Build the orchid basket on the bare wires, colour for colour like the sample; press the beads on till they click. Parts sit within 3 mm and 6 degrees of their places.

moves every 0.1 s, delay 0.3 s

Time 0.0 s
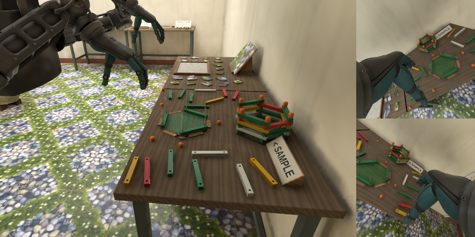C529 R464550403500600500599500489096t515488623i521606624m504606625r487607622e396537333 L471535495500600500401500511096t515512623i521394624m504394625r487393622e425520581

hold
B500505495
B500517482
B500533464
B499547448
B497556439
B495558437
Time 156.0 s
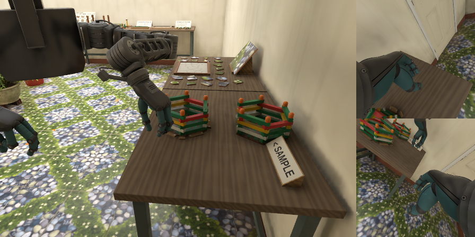C529 R400579365500600500600500492060t515509625i523584625m507584625r490540566e290548383 L485579385500600500417500556028t515475625i524432625m506432625r490460566e490540487

hold
hold
hold
hold
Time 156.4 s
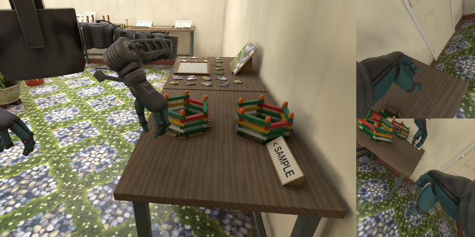C529 R399579365500600500600500490060t515509625i523584625m507584625r490540566e288548385 L484579384500600500418500557028t515475625i524432625m506432625r490460566e490540486

hold
L511500512500497500500t500501500i500499500
L522500524500494500500
L533501536500492500500
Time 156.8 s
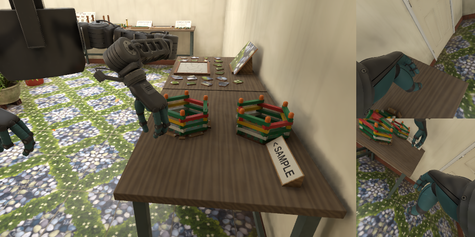C529 R399579365500600500600500490060t515509625i523584625m507584625r490540566e288548385 L484579384500600500418500557028t515475625i524432625m506432625r490460566e490540486

L536501540500491500500
L538501542500490500500
L538500541500490500500
L539501542500490500500e505491540
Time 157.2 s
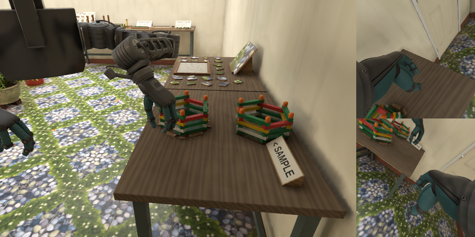C529 R399579365500600500600500490060t515509625i523584625m507584625r490540566e288548385 L491579392500600499415500552029t515475625i524431625m506432625r490460566e493540494

L539501542501490500500e503491539
L539500542501490500500
L538501541500490500500
L538501541500490500500
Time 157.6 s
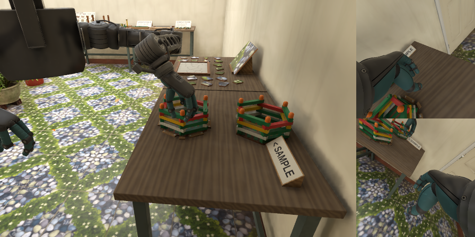C529 R399579365500600500600500490060t515509625i523584625m507584625r490540566e288548385 L505579407500600499409501541029t515476625i524431625m506432625r490460566e496538510

L538501542500490500500
L539500542500490500500
L539501542500490500500
L538501542500490500500
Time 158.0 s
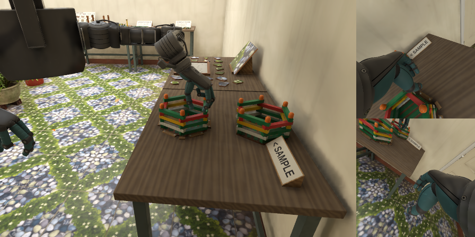C529 R399579365500600500600500490060t515509625i523584625m507584625r490540566e288548385 L522580426500600499404500526029t515476625i524431625m506432625r490460566e495536525

L538500541500490500500
L538500541500491500500
L539501541501491500500
L539501542501490500500
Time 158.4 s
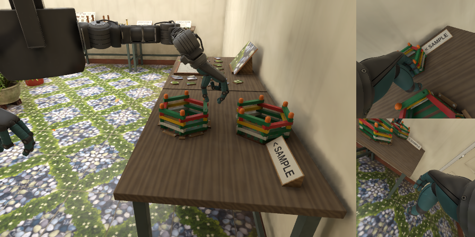C529 R399579365500600500600500490060t515509625i523584625m507584625r490540566e288548385 L538580443500600499401500513029t515476625i524431625m506432625r490460566e493534536

L538502542500490500500
L538507541500490500500
L537512540500490500500
L537516539500490500500
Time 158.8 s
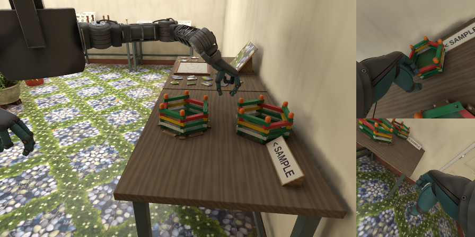C529 R399579365500600500600500490060t515509625i523584625m507584625r490540566e288548385 L553580460500600500400500499029t515476625i524431625m506432625r490460566e491532544

L536519539500491499500
L536520539500491499500
L536520539500491499500
L536520538500491500500
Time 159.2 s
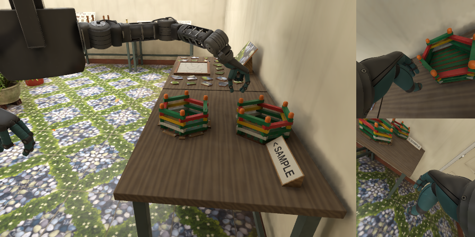C529 R399579365500600500600500490060t515509625i523584625m507584625r490540566e288548385 L568584476499600500401499485029t515476625i524431625m506432625r490460566e490531547

L536521538500491500500
L535519537500491500500
L533518535500491499500
L526514528500493499500
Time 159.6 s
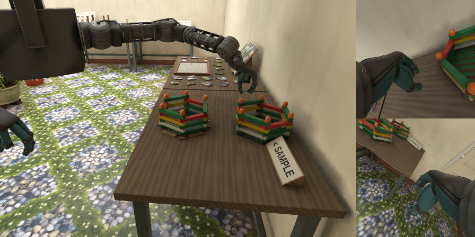C529 R399579365500600500600500490060t515509625i523584625m507584625r490540566e288548385 L581591490500600500403500475029t515476625i524431625m506432625r490460566e490532546

L518510519500495499500
L509505510
hold
hold
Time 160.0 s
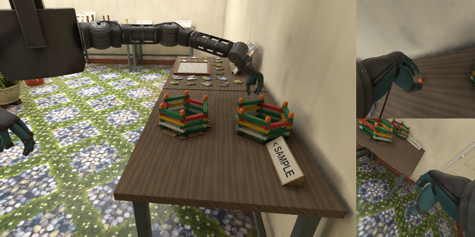C529 R399579365500600500600500490060t515509625i523584625m507584625r490540566e288548385 L596600506500600499408499462029t515476625i524431625m506432625r490460566e493536539

hold
L501512499501500500500
L501523499
L501527498
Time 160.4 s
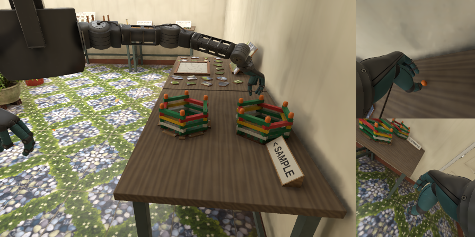C529 R399579365500600500600500490060t515509625i523584625m507584625r490540566e288548385 L598601509500600499408500460029t515476625i524431625m506432625r490460566e493537537

L500522500
L500516500
L500511501
hold
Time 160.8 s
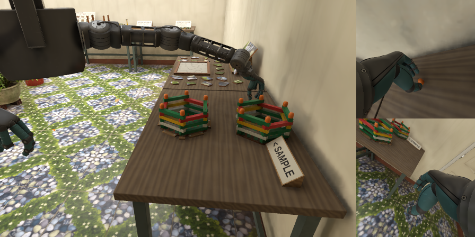C529 R399579365500600500600500490060t515509625i523584625m507584625r490540566e288548385 L599608508500600500408500460029t515476625i524431625m506432625r490460566e494539534

L500502499
hold
hold
hold
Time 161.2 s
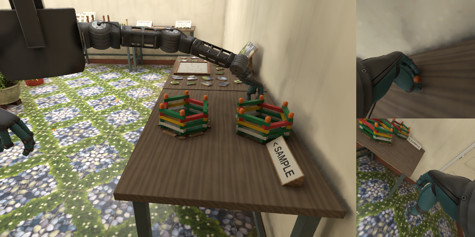C529 R399579365500600500600500490060t515509625i523584625m507584625r490540566e288548385 L599613509500600500408500460029t515476625i524431625m506432625r490460566e494541533

Lt500494500i500505500m500505500
hold
Li500505500m500505500
Lt500495500i500505500m500505500
Lt500496500i500505500m500505500
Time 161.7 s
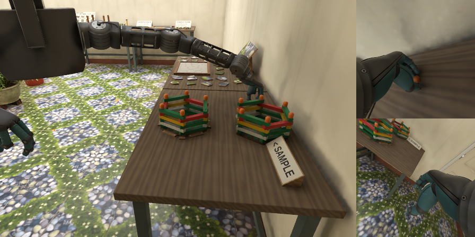C529 R399579365500600500600500490060t515509625i523584625m507584625r490540566e288548385 L599613508500600500408500460024t515473625i524433625m506434625r490460566e494541532

Lt500495500i500505500m500505500
Lt499500500i500506500m500501500
Li500506500
Lt500497499i500501499m500502499
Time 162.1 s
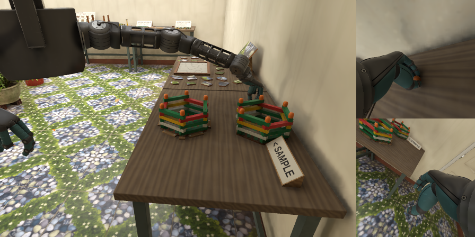C529 R399579365500600500600500490060t515509625i523584625m507584625r490540566e288548385 L599613508500600500408500460013t516468625i524439626m506439626r490460566e494541532

Lt501489497i499502499m500505498r500499499
Lt502483495i499503498m500507497r500500497
Lt502485496i499505498
L499492499t501487496i499506498m500508497r500500497
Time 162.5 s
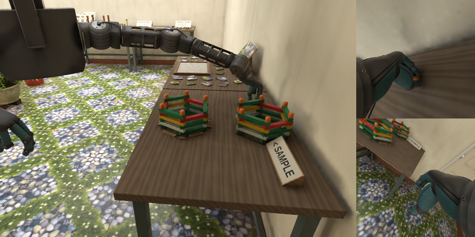C529 R399579365500600500600500490060t515509625i523584625m507584625r490540566e288548385 L599613508500600500408500460012t515469625i524443626m506440626r490460566e494541532

L498478498r500500497
L490468491500501500500t500487496
L479468481500503500500r500500497
L467474471500504501500t500485495i498507497m499509496r500499497
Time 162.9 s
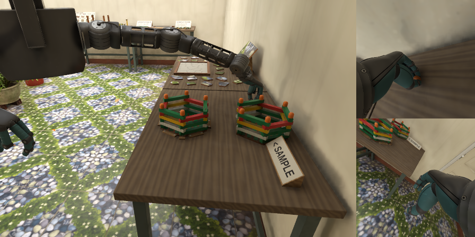C529 R399579365500600500600500490060t515509625i523584625m507584625r490540566e288548385 L598611508500600500408500460010t516466624i524442625m506440626r490460562e494541533

L461480466500504501500t501484494
L459482464500504500500t501482494i498508497m499510496r500499498
L460483464500505500500r500499498
L460483464500505501500t501483494
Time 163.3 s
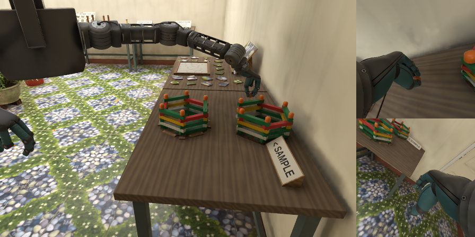C529 R399579365500600500600500490060t515509625i523584625m507584625r490540566e288548385 L589599500500600500407500464009t516466624i524442625m506440626r490459558e492535541

L460483464500504501500r500499499
L459483463500504501500
L459484463500505501500
L459486463500505501500
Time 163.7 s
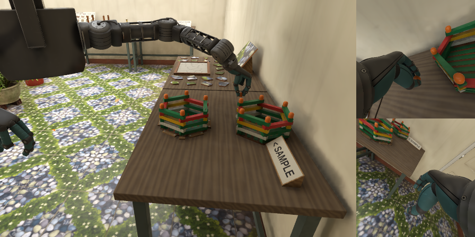C529 R399579365500600500600500490060t515509625i523584625m507584625r490540566e288548385 L573592485500600500405501470009t516466624i523442625m506441626r490458556e490531547

L459489463500504501500
L458491462500504500500
L458493462500505500500
L459494463500505500500
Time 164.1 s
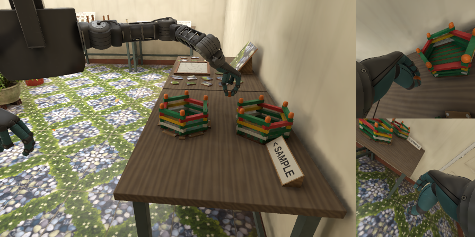C529 R399579365500600500600500490060t515509625i523584625m507584625r490540566e288548385 L556586470500600500403500476009t516466624i523442625m506441626r490458556e490530546

L460495465500505501500
L466497469
L475500477500503501500
L485502486
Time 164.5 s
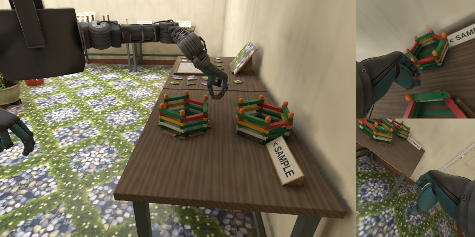C529 R399579365500600500600500490060t515509625i523584625m507584625r490540566e288548385 L539583455500600500402500482009t516466624i523442625m506441626r490458556e492533541

L493502494
L498501499
hold
hold
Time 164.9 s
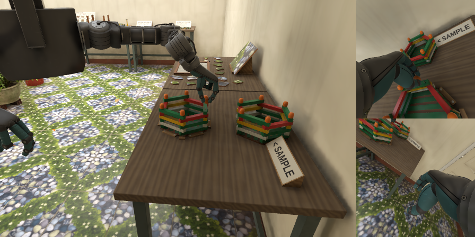C529 R399579365500600500600500490060t515509625i523584625m507584625r490540566e288548385 L530583447500600500401500485009t516466624i523442625m506441626r490458556e494536534

L499503495t500483494m500510495r499499500e502498497
L498506492
L499507492
L500507497
L500506500
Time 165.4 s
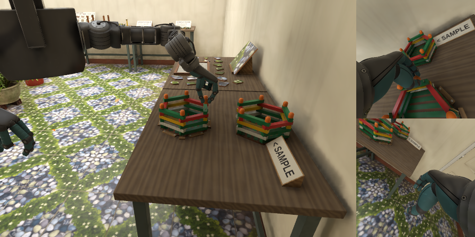C529 R399579365500600500600500490060t515509625i523584625m507584625r490540566e288548385 L530583446499600500401499485009t516466624i523442625m506441626r490457556e494536534

L500505501
L500505500
L500505500
L500505500
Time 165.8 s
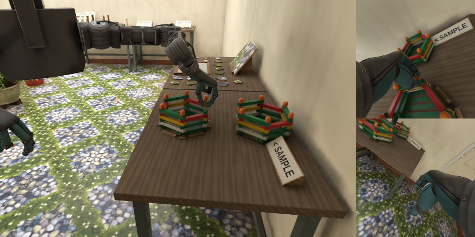C529 R399579365500600500600500490060t515509625i523584625m507584625r490540566e288548385 L529586444499600500401499485009t516466624i523442625m506441625r489457556e494537532

L500505500
hold
hold
hold
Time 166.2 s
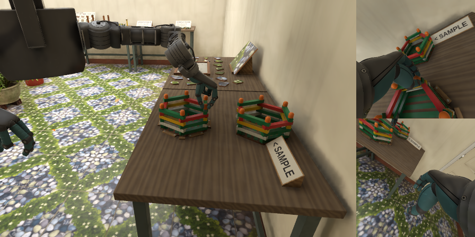C529 R399579365500600500600500490060t515509625i523584625m507584625r490540566e288548385 L529588444499600500401499485009t516466624i523442625m506441625r489457556e494537532

Lt499487496i499505498m500507497
Lt500496499i500502499m500503499
Lt500501500i500499500m500499500
Lt500503500i500497500m500497500
Lt500505500i500495500m500495500
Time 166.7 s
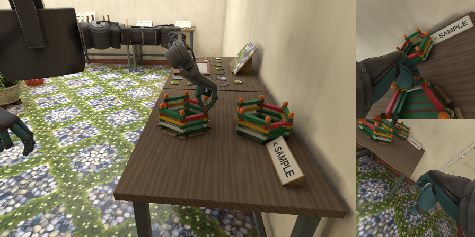C529 R399579365500600500600500490060t515509625i523584625m507584625r490540566e288548385 L529589444499600500401499485009t516466624i523442625m506441625r489457556e494537532

Lt500507499i500491500m500492499r500502504
Lt500505500m500494500r500501505
Li500496500m500497500r501501505
L500498500r501501505
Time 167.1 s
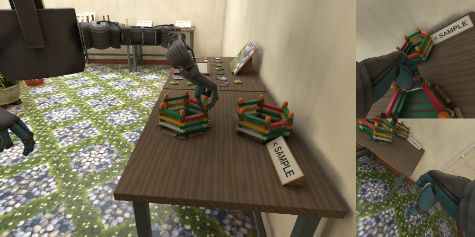C529 R399579365500600500600500490060t515509625i523584625m507584625r490540566e288548385 L529589444499600500401499485015t516469625i523440625m506438626r489457556e494537532

L500484501500501500500r501501505
L500471501500502500500r500501504
L500470500500507499500
L500480500500512500500
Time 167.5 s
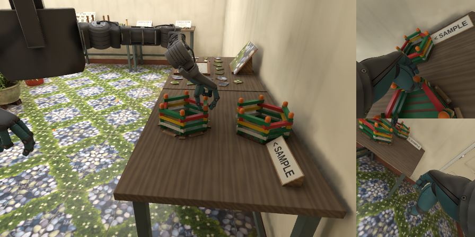C529 R399579365500600500600500490060t515509625i523584625m507584625r490540566e288548385 L529589444499600500401499485027t515474625i524433625m506432625r490458562e494537532

L500491500500516500500
L500497501500519500500
L500501501500520500500
L500501500500520500500
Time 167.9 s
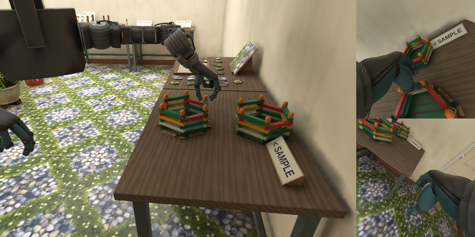C529 R399579365500600500600500490060t515509625i523584625m507584625r490540566e288548385 L529579444500600500400500494027t515474625i524433625m506432625r490459566e494535534

L500502500500520500500
L500502500499520500500
L500501501499520500500
L500501500500520500500
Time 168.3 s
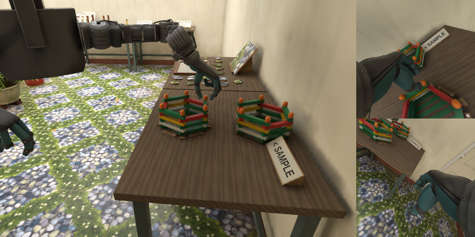C529 R399579365500600500600500490060t515509625i523584625m507584625r490540566e288548385 L530578444500600501402500521027t515474625i524433625m506432625r490459566e492533541

L500501500500520500500
L501502500500520500500
L500501500499520500500
L500501500500520500500
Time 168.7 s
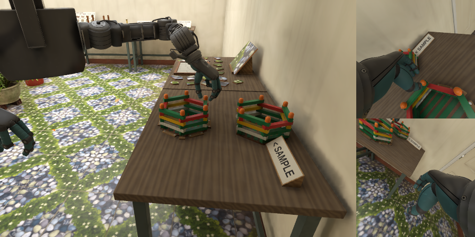C529 R399579365500600500600500490060t515509625i523584625m507584625r490540566e288548385 L529578445500600500410500544027t515474625i524433625m506432625r490459566e490530546

L500501500500520500500
L500501500500520500500
L500501501499520500500
L500502501500520500500
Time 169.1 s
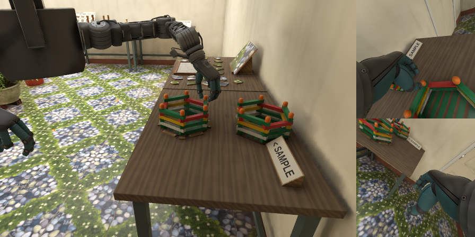C529 R399579365500600500600500490060t515509625i523584625m507584625r490540566e288548385 L530579444500600500429500570027t515474625i524433625m506432625r490459566e488528550

L501502500500520500500
L500501499500520500500
L500501499500519500500
L500502500500518500500
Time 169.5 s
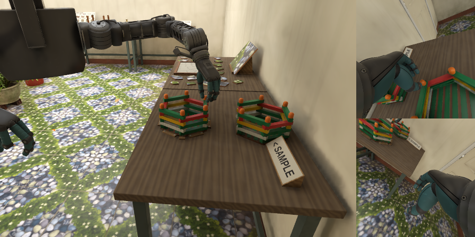C529 R399579365500600500600500490060t515509625i523584625m507584625r490540566e288548385 L530580445500600500451501587027t515474625i524433625m506432625r490459566e487528552

L500503500500515500500
L500503500500511500500
L500502500
hold
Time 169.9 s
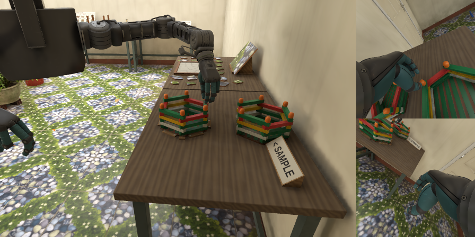C529 R399579365500600500600500490060t515509625i523584625m507584625r490540566e288548385 L530580444500600500476500597027t515474625i524433625m506432625r490459566e488529550

hold
Lt500494500i500504501m500505500
hold
Li500505500m500505500
Lt499495500i500507500m500505500
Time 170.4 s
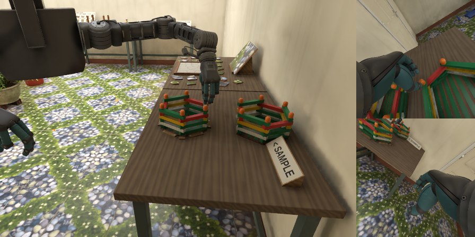C529 R399579365500600500600500490060t515509625i523584625m507584625r490540566e288548385 L530581444500600500485500599027t515474625i524433625m506432625r490459566e489529549

Lt499495500i500507500m500505500
Lt500495500i500506500m500505500
Lt500495500i500507500m500506500
Lt500495500i500507500m500506500
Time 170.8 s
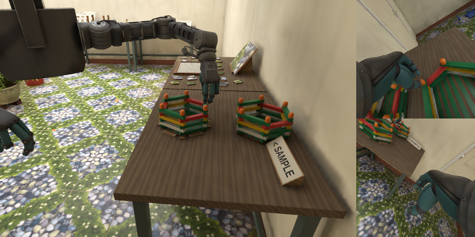C529 R399579365500600500600500490060t515509625i523584625m507584625r490540566e288548385 L530581444500600500485500599015t515468625i524438626m506438626r490459566e489529549

Lt500495500m500506500
Lt500496500m500503500
L500502500t500494498i499504498m500503498
L500507500t501490497i499505498m500505498r500500497
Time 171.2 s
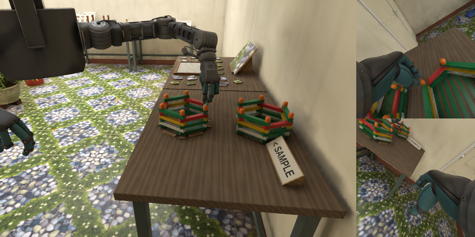C529 R399579365500600500600500490060t515509625i523584625m507584625r490540566e288548385 L530581444500600500485500599001t515462625i524446626m506445626r490459566e489529549

L500513501t502486494i498507497m499507496
L499518501t501494498i499503499m500503499r500500497
L499520500t500497499i499502499m500501499r500500497
L499520500i499504499r500500497
